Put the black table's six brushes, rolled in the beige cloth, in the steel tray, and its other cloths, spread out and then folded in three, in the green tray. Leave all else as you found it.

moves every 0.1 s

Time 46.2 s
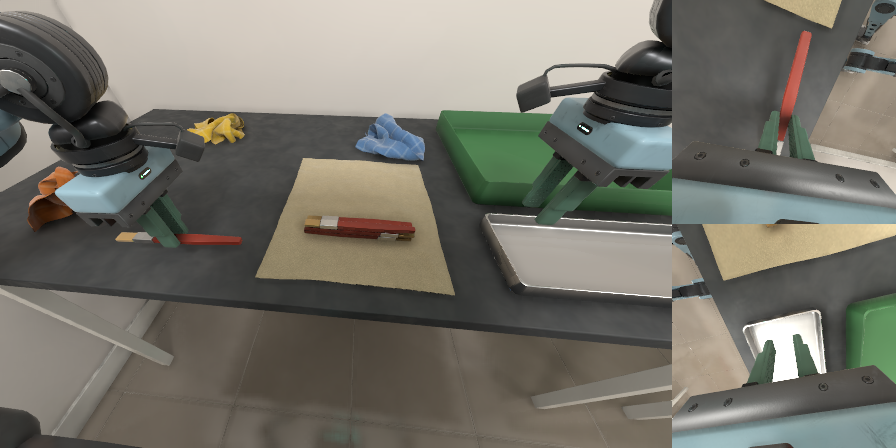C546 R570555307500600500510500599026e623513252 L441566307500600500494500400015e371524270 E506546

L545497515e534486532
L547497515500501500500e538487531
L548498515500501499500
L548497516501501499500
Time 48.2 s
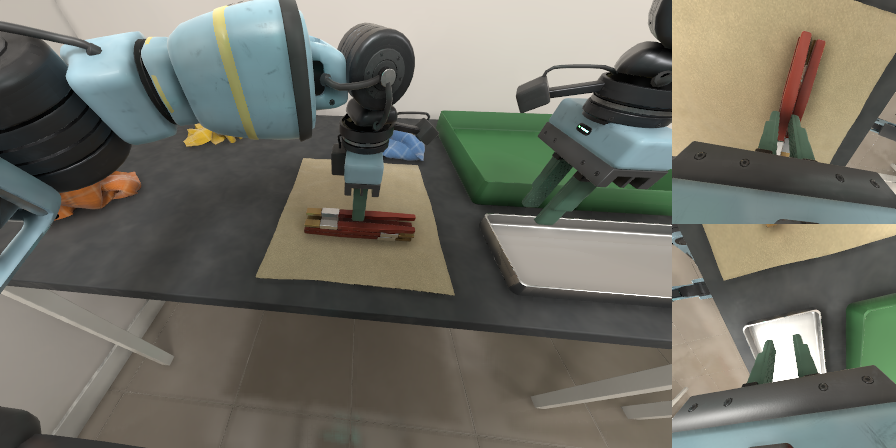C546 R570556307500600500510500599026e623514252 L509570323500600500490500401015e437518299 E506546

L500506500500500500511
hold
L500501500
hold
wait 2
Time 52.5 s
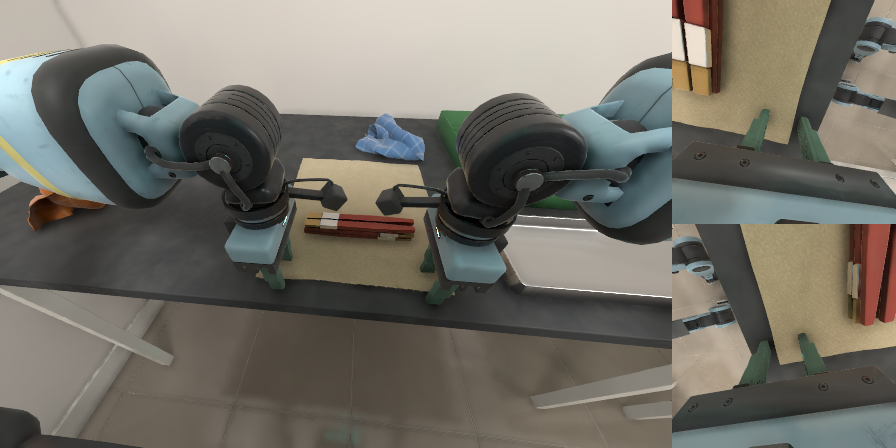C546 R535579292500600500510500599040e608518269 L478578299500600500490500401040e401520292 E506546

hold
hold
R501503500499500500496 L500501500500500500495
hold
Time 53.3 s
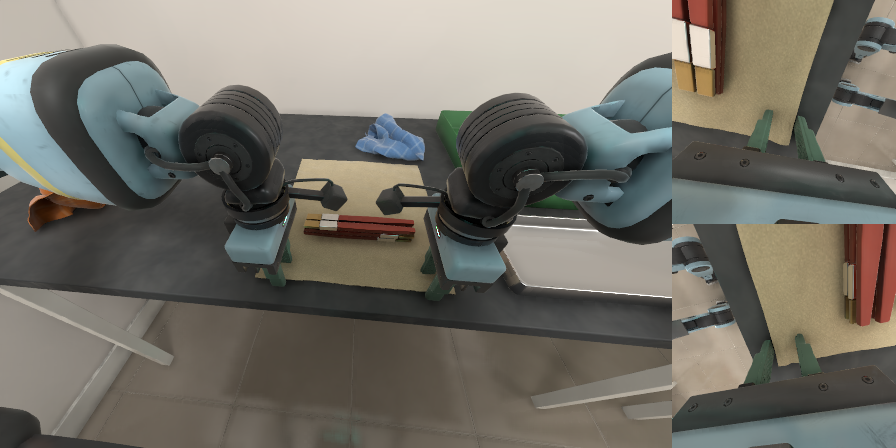C546 R535579293500600500510500599031e608517269 L478578299500600500490500401031e401521292 E506546

hold
hold
R500503500499500500495 L500502501500500500495
hold
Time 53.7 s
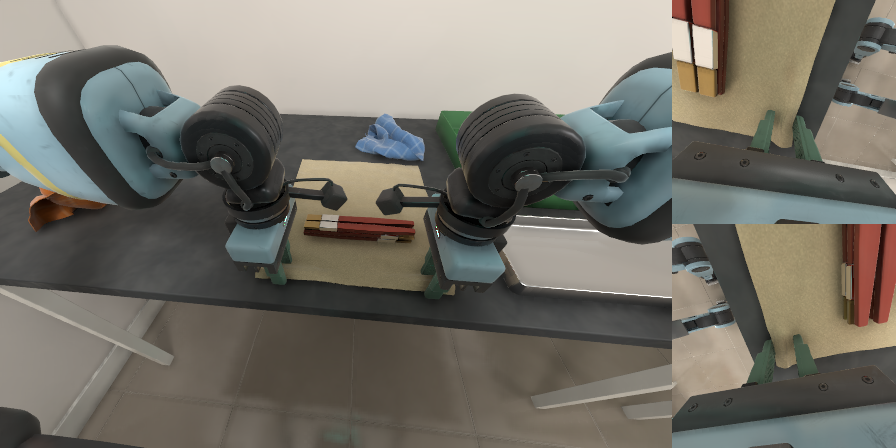C546 R535579293500600500510500599026e608517269 L478578299500600500490500401026e401521292 E506546

R501502500
hold
R500502500500500500496 L500501501499500500495
R500502501
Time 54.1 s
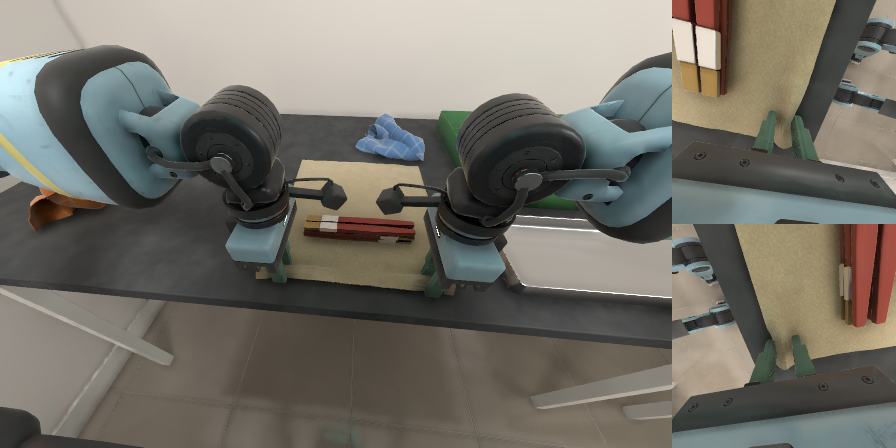C546 R535579293500600500510500599022e608517269 L478578299500600500490500401021e401521292 E506546

hold
hold
R501502500499500500495 L500502501500500500496
R501502501
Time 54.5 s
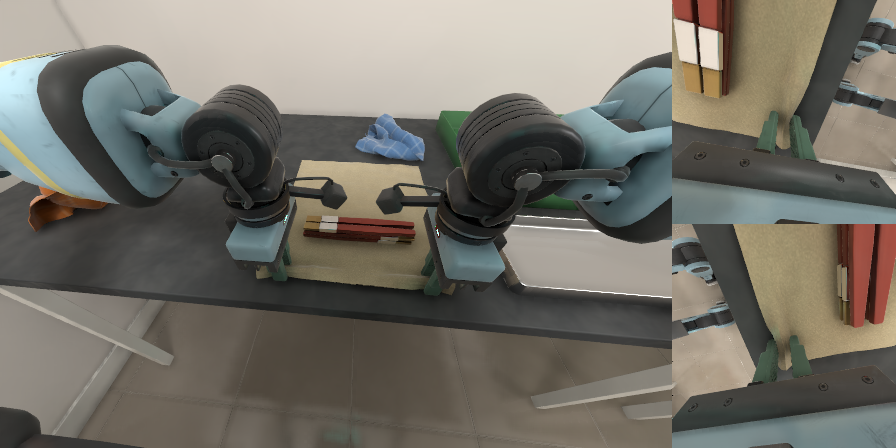C546 R535579293500600500510500599017e608517269 L478578299500600500490500401017e401521292 E506546

hold
hold
R500502501500500500496 L500502501500500500495
hold
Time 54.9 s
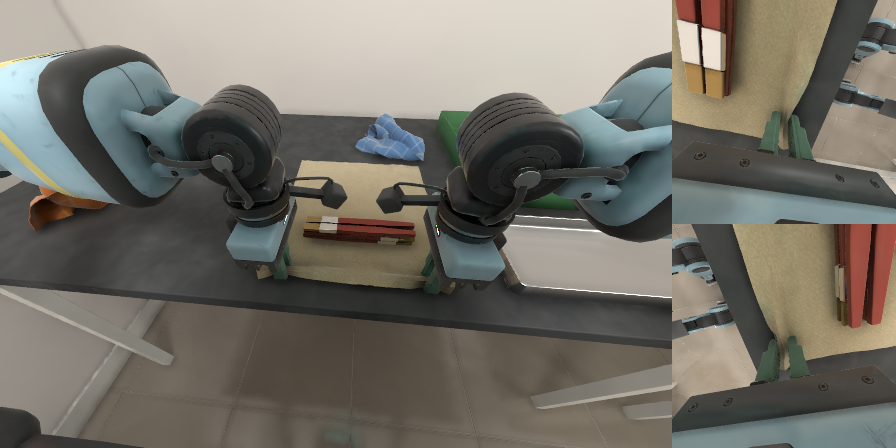C546 R535579293500600500510500599013e608517269 L478578299500600500490500401012e401521292 E506546

R501502501500500500495 L500502501500500500496
L500502502
R501501501
hold
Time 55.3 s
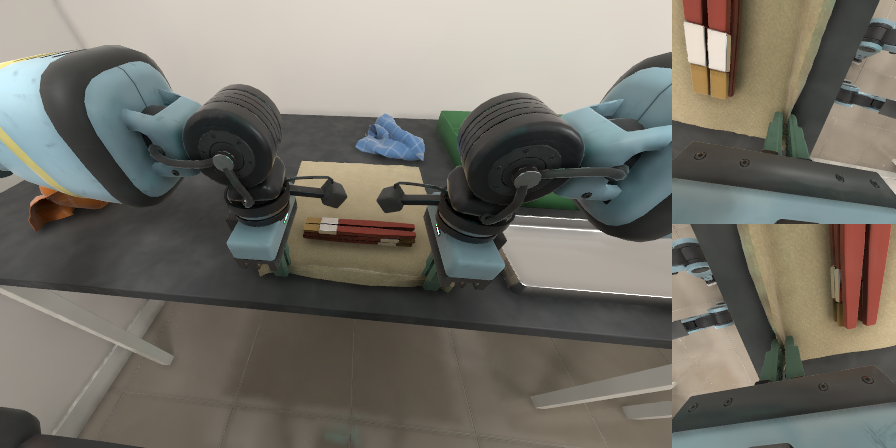C546 R535579294499600500510500599006e608517269 L478578300500600500490500401006e401521292 E506546

hold
R500502500500500499495 L500502501500500500495
R500502501
L500501501
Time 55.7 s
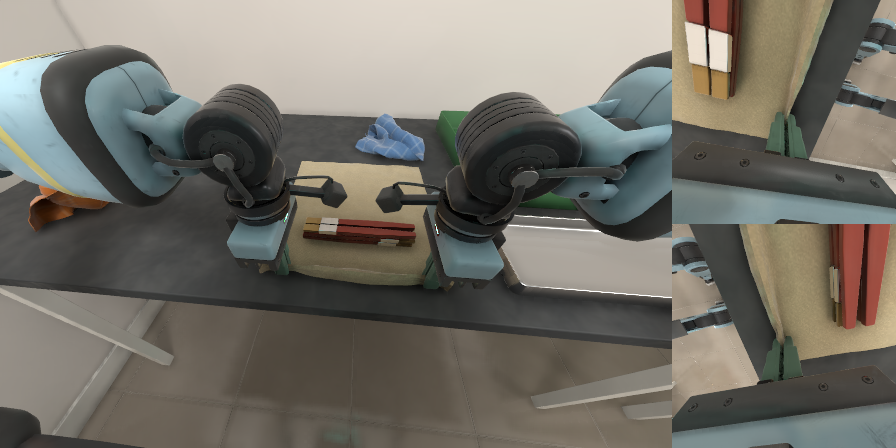C546 R535579294500600501510499599002e608517269 L478578300500600500490500401002e401521292 E506546

hold
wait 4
R500499501 L500499501
R500497501 L500497501
R500494502 L500494502
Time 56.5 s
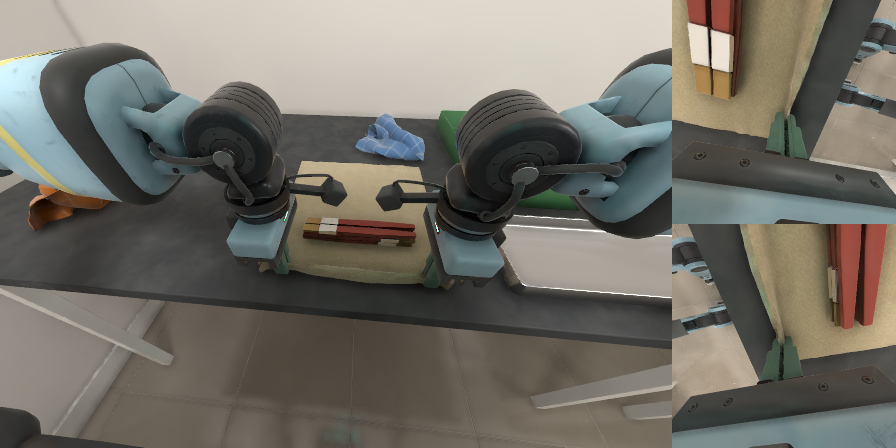C546 R535578294500600500510500599002e608517269 L478578300500600500490500401002e401521292 E506546

R500491502 L500491503
R500488504499500501500 L501488504499500500500
R501487505498500501500 L501487505498500501500
R501487506498500500500 L500487506498500501500
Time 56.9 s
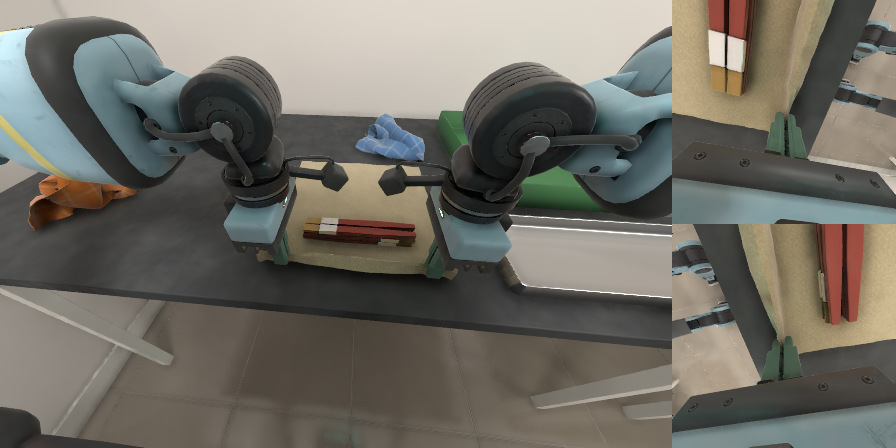C546 R535573296499600499510501599002e608516268 L478573302500600499490499401002e402519292 E506546

R500487507497500500500 L500487507497500500500e503493499
R500488508496500500500 L500488509496500500500
R501489509495500500500 L501490509495500501500
R502491510493500501500 L502491509493500501500
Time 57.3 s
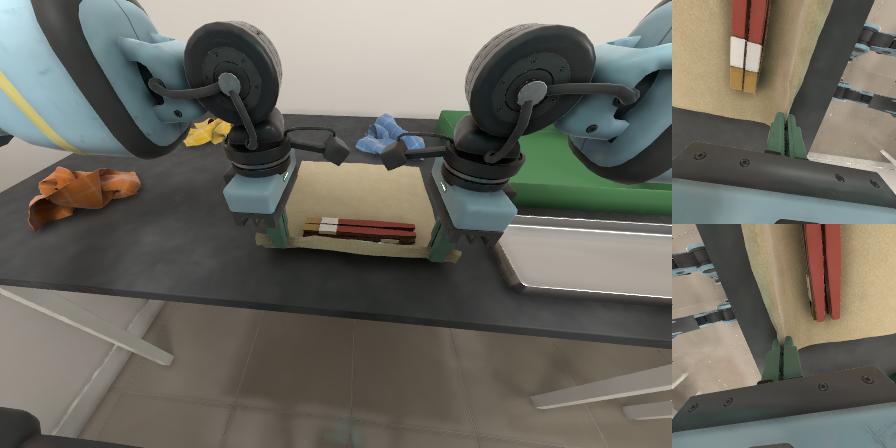C546 R536568299499600493510507599002e606514269 L479567305499600493490493401002e404517292 E506546

R501492510492500501500 L501492510492500501500
R501494510492500501500 L500494511492500501500
R501495510491500501500e490499506 L501495510492500501500
R501497510490500501500e489501507 L501497510491500501500
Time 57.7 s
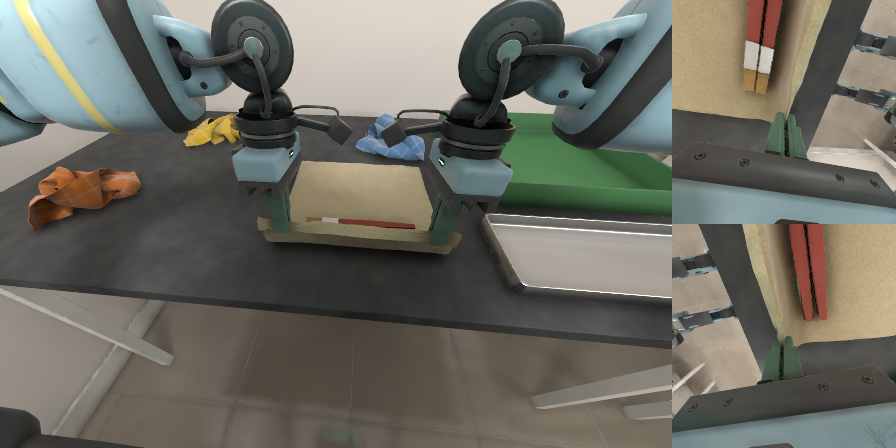C546 R536565304498598480510520597002e602515272 L479564310498598481490480402002e408517294 E506546

R501498510491500501500 L501499510490500501500
R501499510490500501500 L501500511490500501500
R501498511489500501500 L501498511490500501500
R501499511489500501500 L501498510489500501500
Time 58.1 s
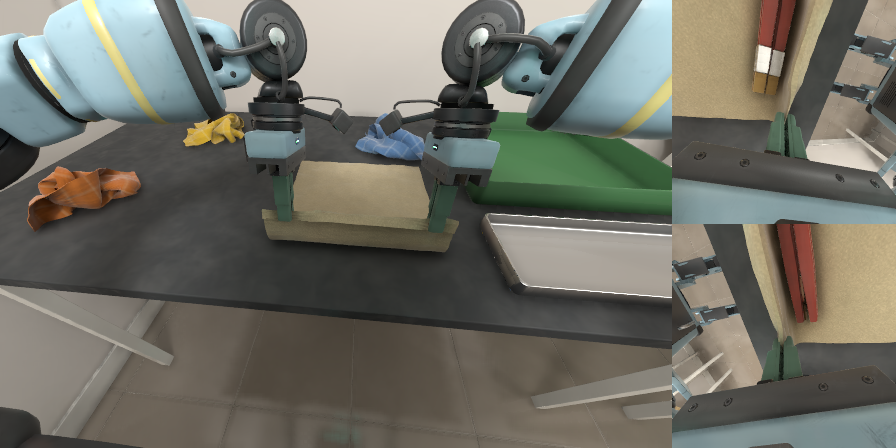C546 R537564308496594465510535593002e596517276 L480563314496594466491465407002e414520297 E506546

R501499510489500501500 L501500510489500501500e518500504
R501500509489500501500e482502509 L501501509489500501500e519494502
R500501509489499501500e480499508 L501501509489500501500e521496502
R500502509489500501500e478500508 L500503509489500501500e522500504
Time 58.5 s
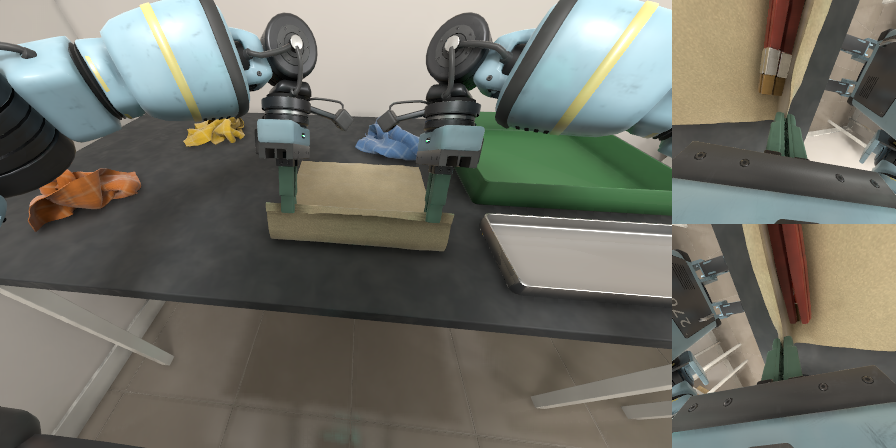C546 R537565313494586450509551586002e589519280 L480564319495586450491450414002e423520298 E506546

R501503509489500501500e478502508 L500504509489500501500e523503503
R501505507489500501500e478506508 L501505507489500501500e524505503
R500505506490500501500e474498506 L501505506490501501500
R500505504491499500500e469489503 L501505504491501502500e530489497
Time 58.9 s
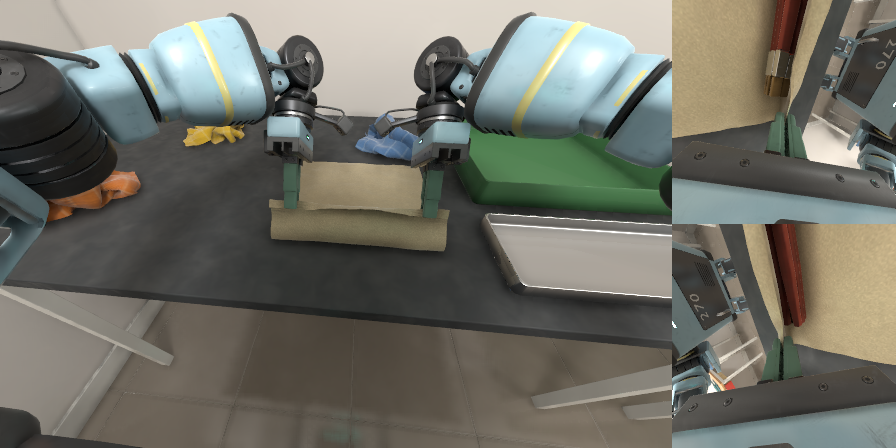C546 R537566316493576436508565576002e578519283 L480565322493577436492436424002e433521299 E506546

R500502504493500500500e466484501 L500504503492500501500e535477493
R500501502494500501500e466484500 L500501503495500501500e537478490
R500502502e470488499 L499502502497500501500e529487492
R500502502499500500500e483494499 L499502501498500500500e515495496
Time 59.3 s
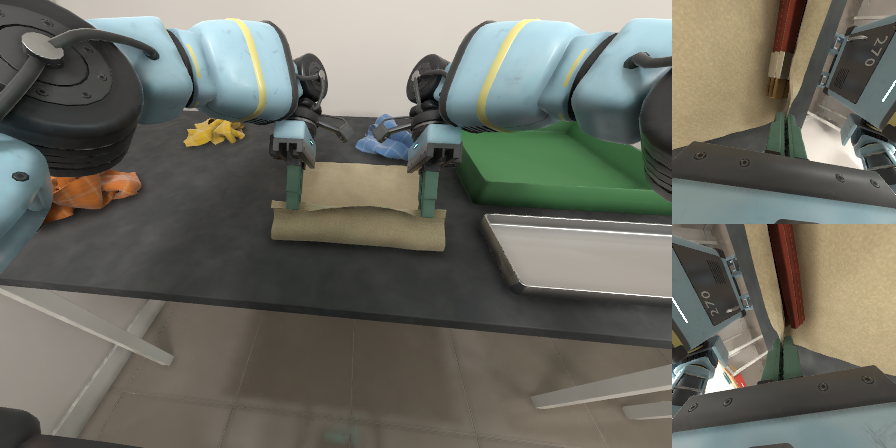C546 R537567317493570429507571570002e564513283 L481567323492570429493429430002e447514296 E506546

Re495499500 Le504499499
hold
R501501499499501500500
hold
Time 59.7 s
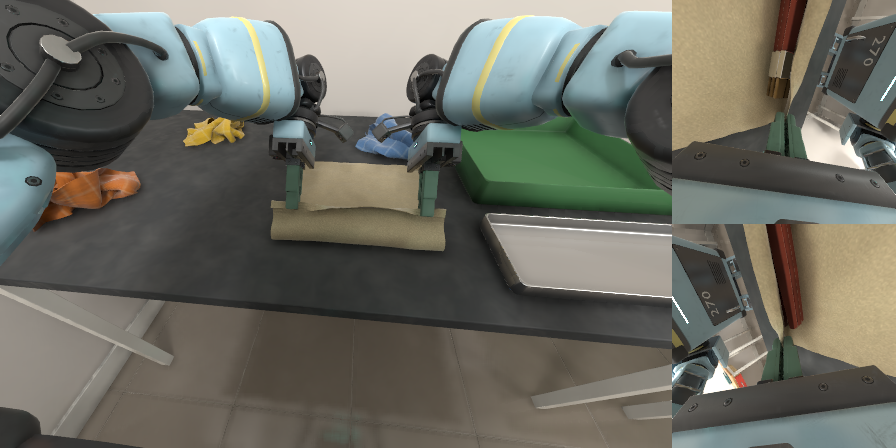C546 R538567317492570429507571570002e563513283 L481567323492570429492429430002e449513296 E506546

hold
R500501502502500500500 L500502502502499500500
R501503504505500499500 L500503503505499500500
R501505505508499499500e508493497 L500504505508500499500e490493499
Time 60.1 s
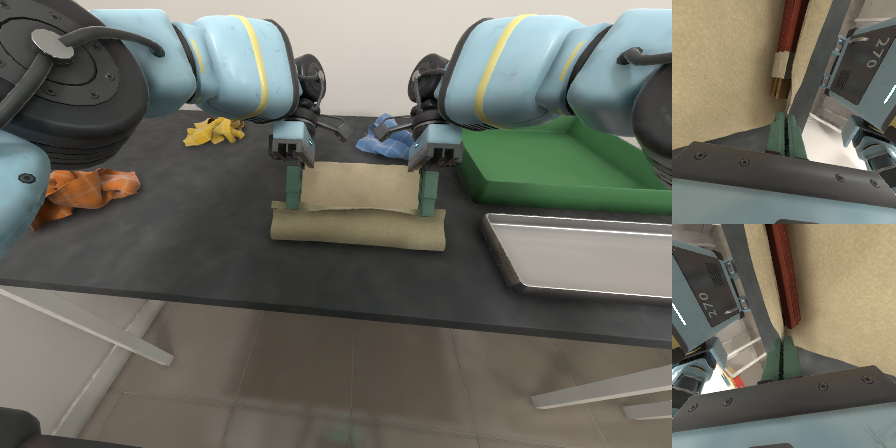C546 R538568318493572431508569572002e563512283 L481567324493572431493431428002e448512295 E506546

R501506506509499499500e511493496 L501505506509500499500e487495499
R500505506508500499500e510495497 L501506506508500499500e489496499
R500504505507500499518e508496498 L500504504506500499518e492495499
L500502502504500500500e496496499
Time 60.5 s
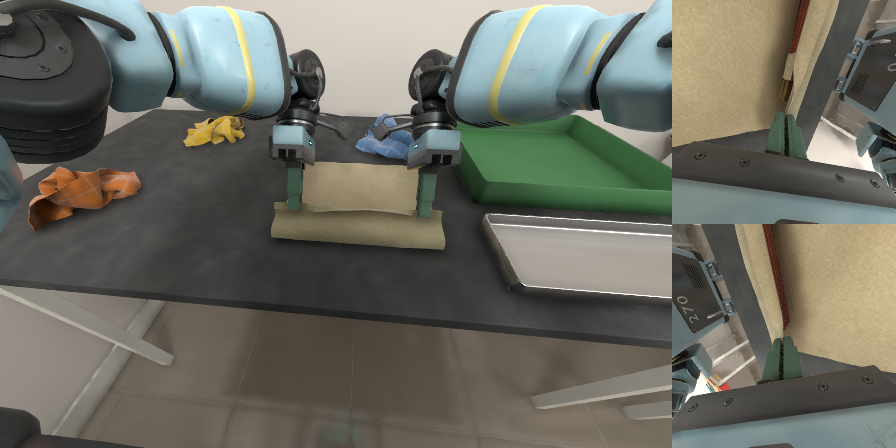C546 R538570320494580441508560580002e568510282 L481570326494580440492440420006e443510295 E506546

hold
hold
hold
hold
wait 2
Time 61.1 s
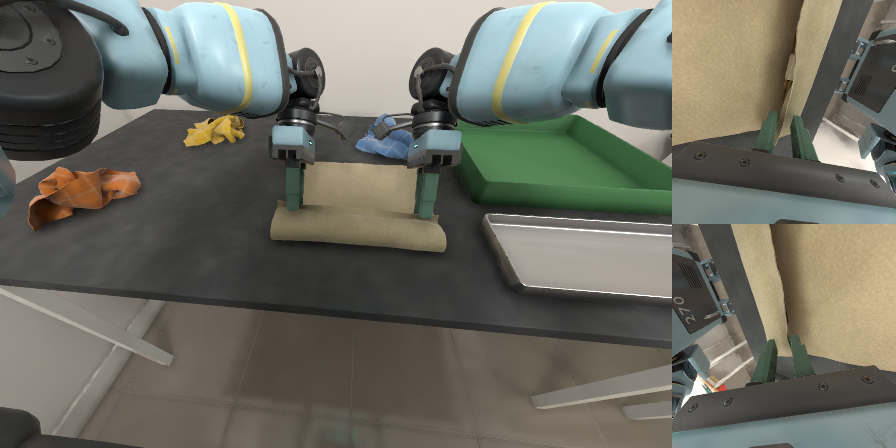C546 R538570320494581441508559580020e568510282 L481570326494581441492441420020e443509295 E506546

R501499502501500500500 L500498502501500500500
R501497505503500500500 L501497505503500499500e496501501
R501494507505501500500e504498499 L501495507505500499500e496499501
R500493508506500499500e506498498 L500494509506500500500e497498499
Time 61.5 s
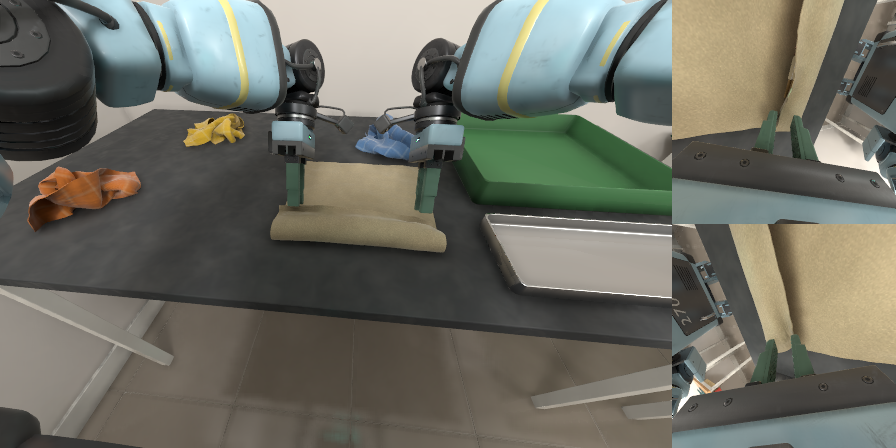C546 R538568323494584446509555583020e569509281 L481568329495584446491446417020e442509295 E506546

R501493508507500499500e506495497 L501492508507500500500e496495498
R500493507508500500508e508491495 L501492506508500499508e492492497
R499494503509501502500e516489493 L502493502509499496500e483489496
R497494500510502504513e524488490 L504494499509498494516e476489495
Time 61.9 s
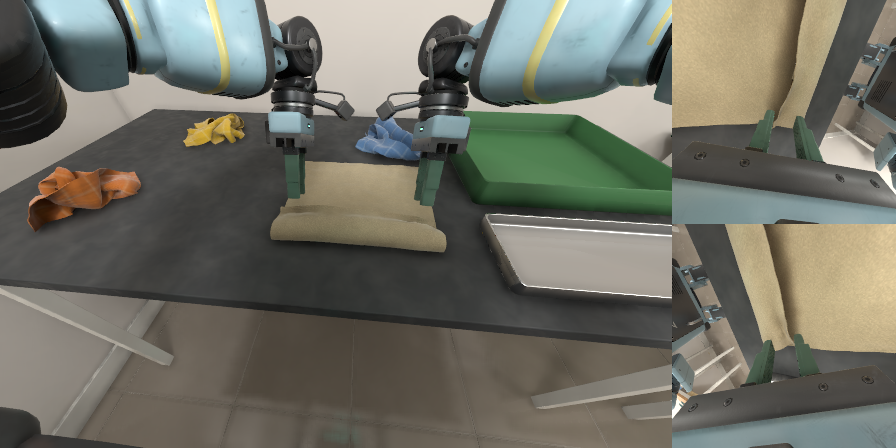C546 R538566325493590457509543590034e573506279 L482565331498590457491457410035e438506294 E506546

R494493497512502506500e530488488 L505493497510498492500e469489493
R492493495514502507508e533489485 L507493495512498491508e465489492
R491493494514503507500e533491484 L508492493513497490500e464491491
R490493494514503507509e531495485 L509492491512497490508e465494491
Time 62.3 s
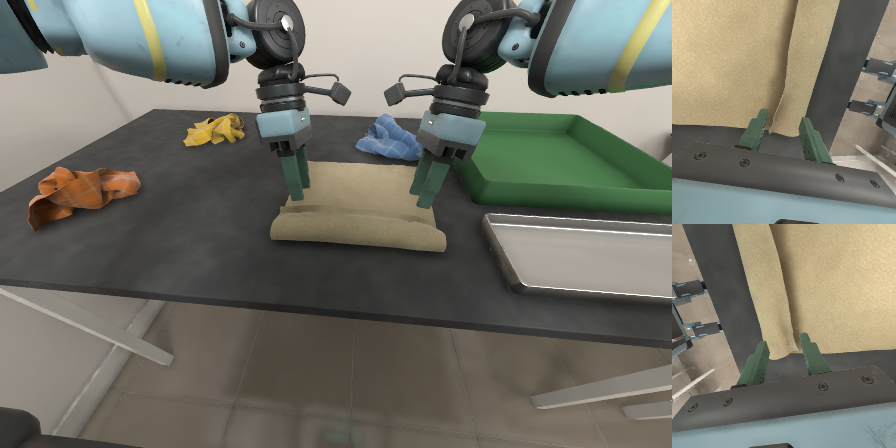C546 R534563323482596477509525597050e586501273 L485562328513596474489475404051e424501291 E506546

R490493494513502507500e529499487 L509493491511498490500e469498492
R491494494511502506507e525502489 L508495493510498492507e474501494
R494496495508502504500e518503492 L505496495508498494500e481503496
R496498497505501503500e512503495 L503497497505499496500e487503497
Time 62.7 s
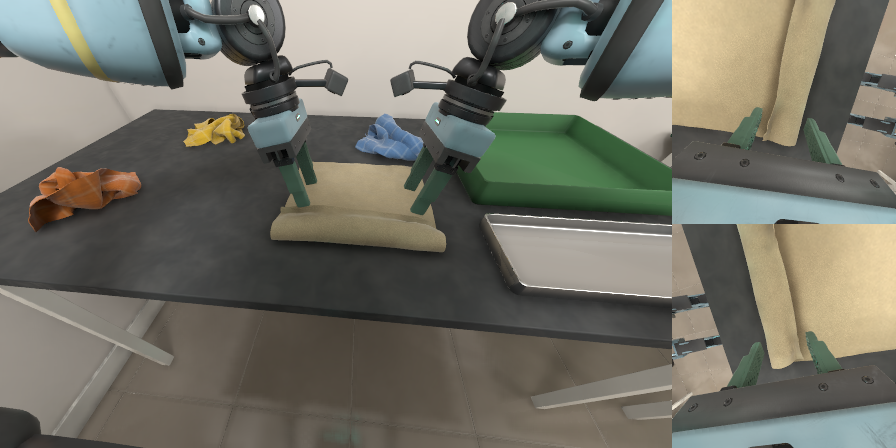C546 R531560321474596493510510599059e597501268 L488560325524596488490490401059e412501288 E506546

R498499499503500502500e506502498 L501499498
Re502500499 L501499500
hold
hold
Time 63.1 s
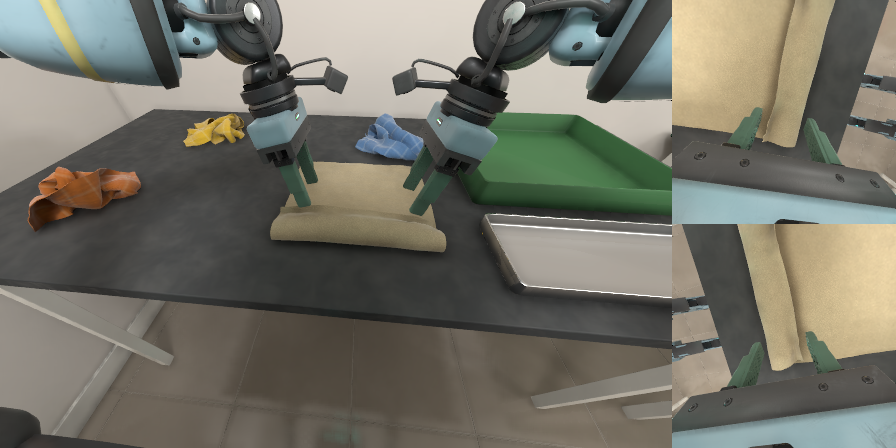C546 R531560320473596494510509599059e598502267 L488560325525596489490491401059e411502288 E506546

hold
hold
R496503497501500501500e503503500 L503503496501500498500
R492506494503501502500e507507500 L506506493502500497500e492507501
R489509492504501503500e510511500 L510508490504500496500e489513503
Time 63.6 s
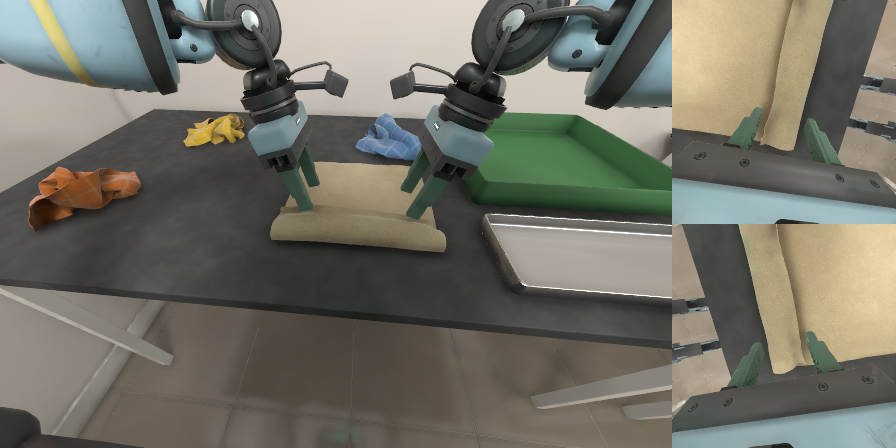C546 R529561319472596496510507599059e600503268 L490561323527596490490493401059e409503288 E506546

R487511490505500504500e512514500 L512511488505500495500e488515503
R487512491505500504500e511516501 L511512488504499495500e489515503
R491513493503500503500e509517503 L508512491503499496500e492516504
R495513496502500502500e506515503 L504513495e495515505
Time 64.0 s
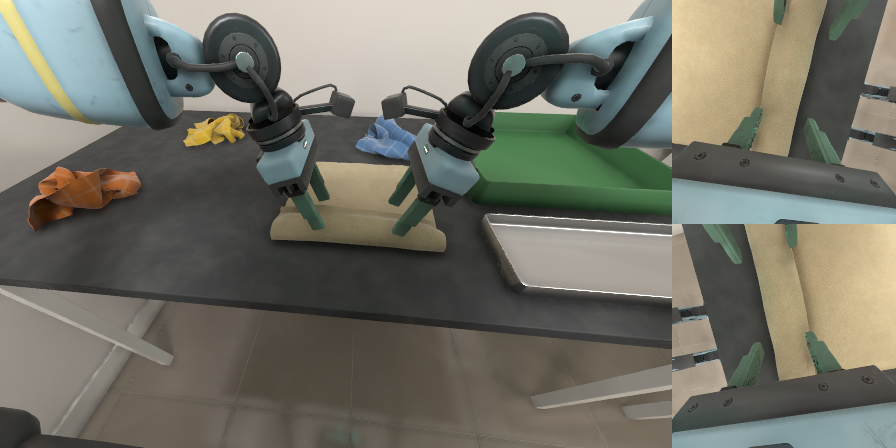C546 R524566315467594503510501600059e604510268 L494566319533594497490500400059e405509290 E506546

R498514499e504513503 L501514498e497512504
R500515499 L500515499
R500515499 L500515500
R500515499 L500515500
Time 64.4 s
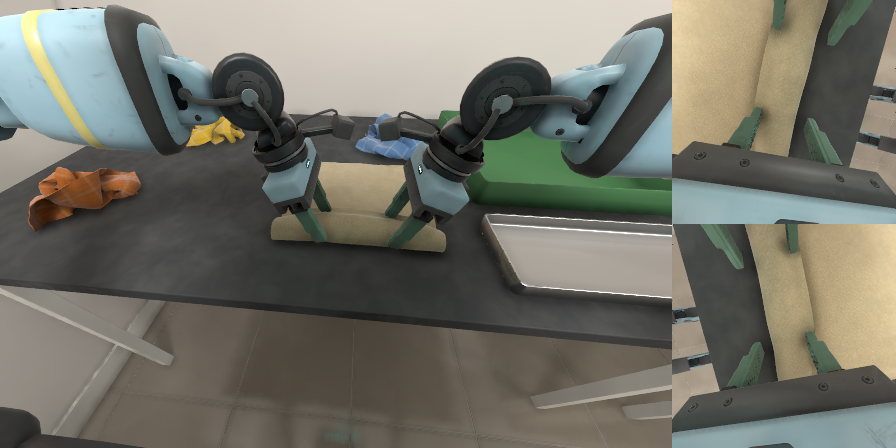C546 R523573315466594504510500599059e606514269 L494572318534594497490500400059e404514291 E506546

R500514500 L500513499
R500510500 L500510499
R500506500 L500506500
L500503500
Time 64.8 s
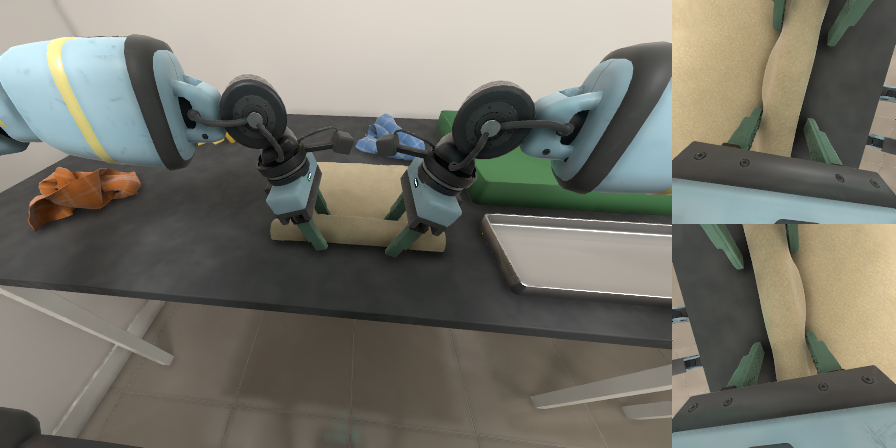C546 R523577315466594504510500599059e606516270 L494577318534594497490500400059e404516292 E506546

hold
R500500500
hold
R500500500500500500497 L500500500500500500497
hold
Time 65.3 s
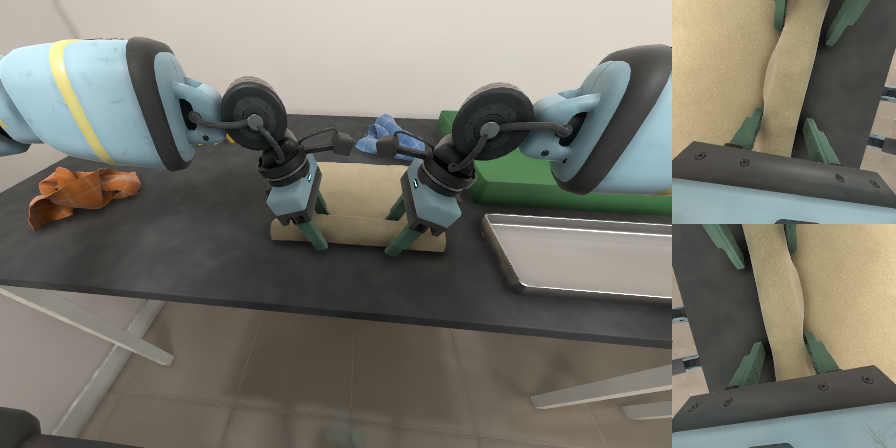C546 R523578315466594504510500599056e606516270 L494577318534594497490500400056e404516292 E506546

R500500500500500500497 L500500500500500500497
hold
R500500500500500500497 L500500500500500500497
hold
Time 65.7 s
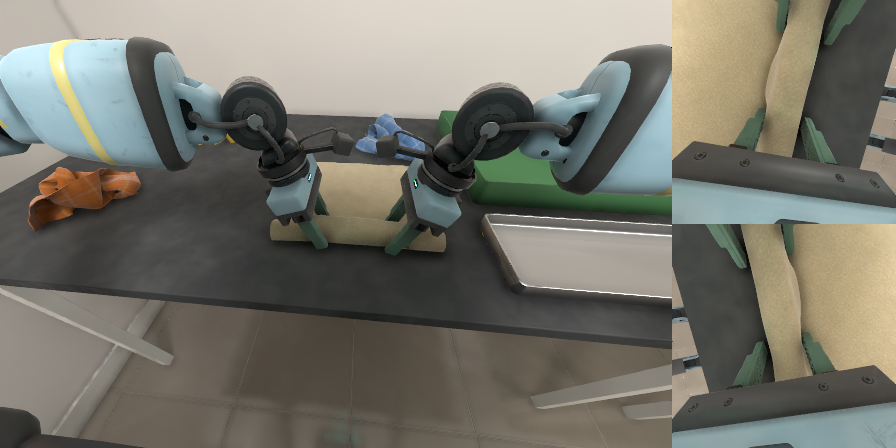C546 R523578315466594504510500599050e606516270 L494577318534594497490500400050e404516292 E506546

R500500500500500500497 L500500500500500500497
hold
R500500500500500500497 L500500500500500500497
hold
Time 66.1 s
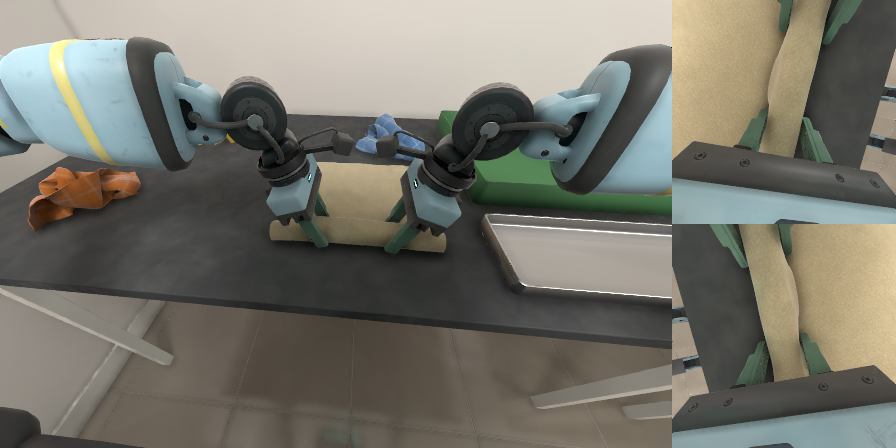C546 R523578315466594504510500599044e606516270 L494577318534594497490500400044e404516292 E506546

R500500500500500500497 L500500500500500500497
hold
R500500500500500500497 L500500500500500500497
hold
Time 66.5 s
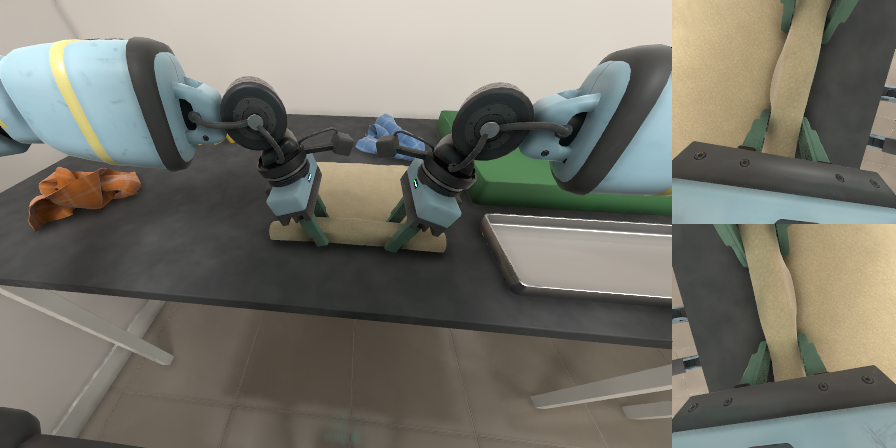C546 R523578315466594504510500599038e606516270 L494577318534594497490500400038e404516292 E506546

R500500500500500500497 L500500500500500500497
hold
R500500500500500500497 L500500500500500500497
hold
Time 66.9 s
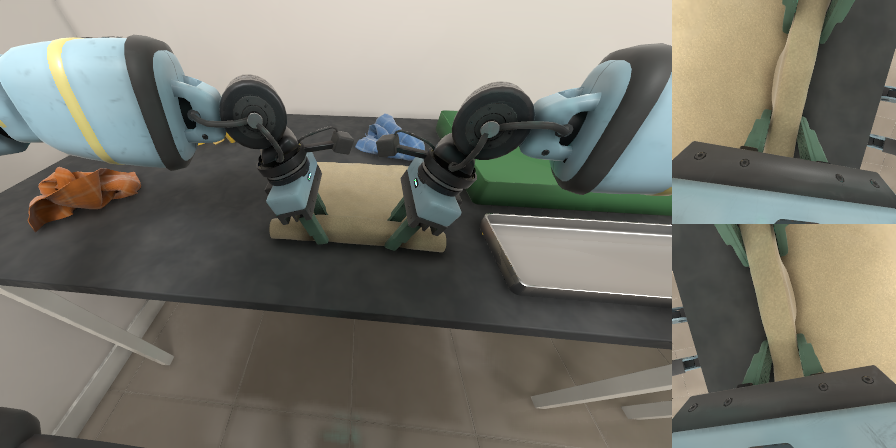C546 R523577315466594504510500599034e606516270 L494577318534594497490500400035e404516292 E506546

R500501499499500500497 L499502499
hold
hold
L500502498499500500500
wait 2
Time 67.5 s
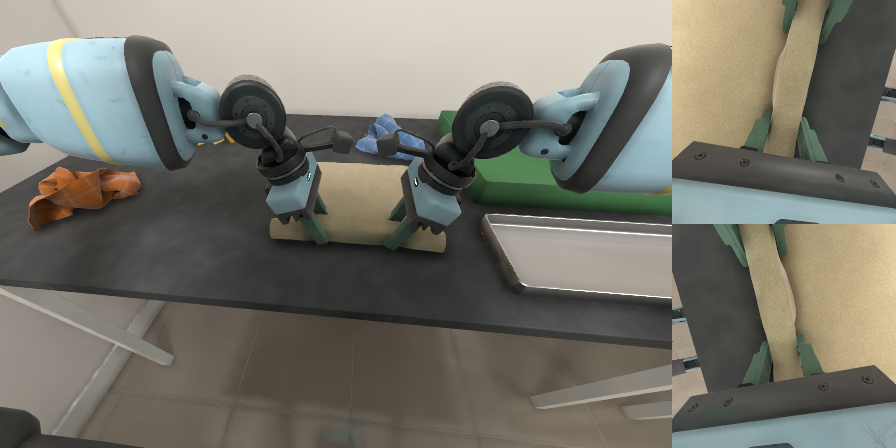C546 R523577315466594504511500599033e606517270 L494577318534594497490500400035e404516292 E506546

R500499497497500500500 L499500498497500501500
R500496497494500500500 L499498498494500501500
R500495497491499501500 L500496498490500501500
R499493497489499501500 L500494498488500501500
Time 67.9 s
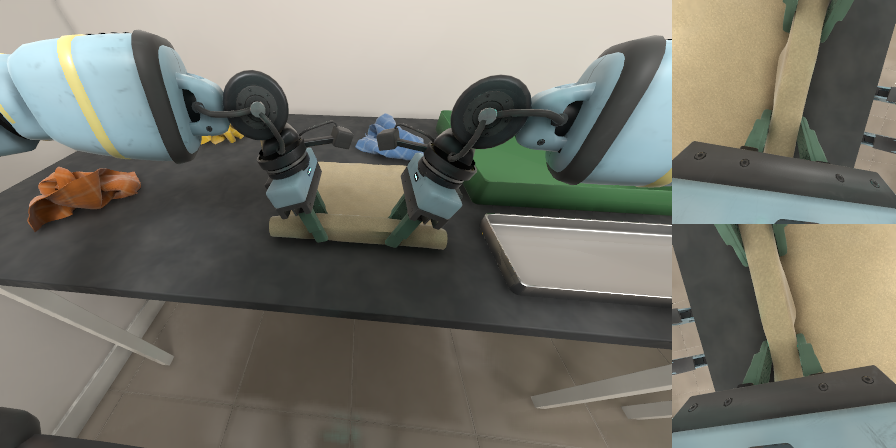C546 R523576315465594497510507599033e605517271 L494575318533594489490492401035e406517293 E506546

R499494496487499501500 L500495497487500501500
R499495496486500501500 L500495496487500501497
R499496495485500501500 L500496497486500501500
R499495495484499502500 L500496496484500501497
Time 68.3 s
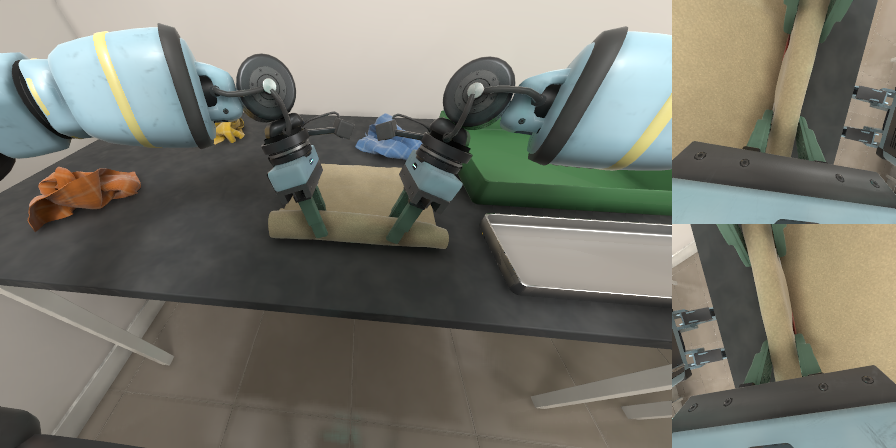C546 R523574314463590478510527596031e601520275 L494573317532590471491472404032e410520295 E506546

R500496497483499502497e487507509 L500496497483500501500
R500496498483500502500 L500497498483500502497
R500497497484500501500 L500497497484501502500
R500498496485500501500 L499498496485500502497
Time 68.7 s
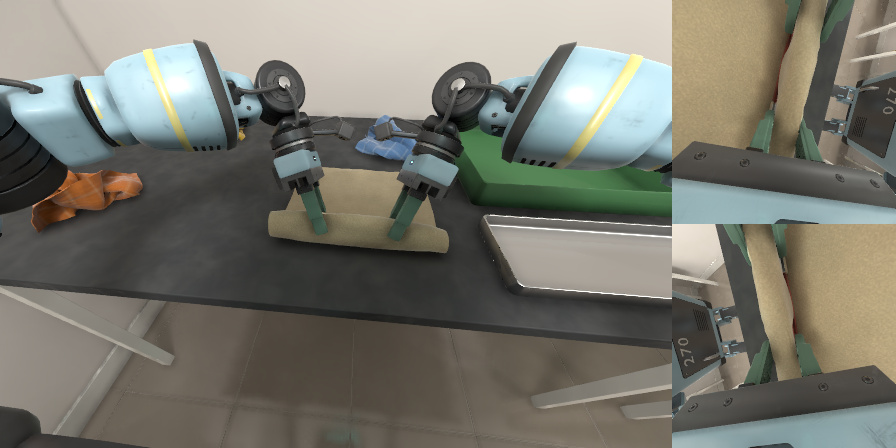C546 R523573313461581456509551586029e595525279 L494573316529581448491449415028e416525298 E506546

R499497497485500502497 L499498497485500501500
R499499497485500502500 L500499497485500501497
R500500497485500501497 L500501497485500501500
R500500498488500501500 L500501497489500501497
